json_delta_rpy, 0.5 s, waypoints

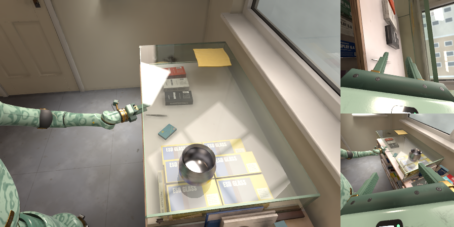R 423 -204 1210, 45 80 -40, 89 -35 28, 110. L 628 507 831, 87 48 -15, 33 -32 89, 47. Camera 653 -276 1606, 9 68 -73, 99 -12 1

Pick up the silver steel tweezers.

{"right": {"position": {"x": -0.1, "y": 0.1, "z": 0.2}}, "left": {"position": {"x": -0.9, "y": 1.3, "z": -0.7}, "rotation": {"roll": 13.3, "pitch": 8.6, "yaw": -13.5}, "grip": 0.40}}
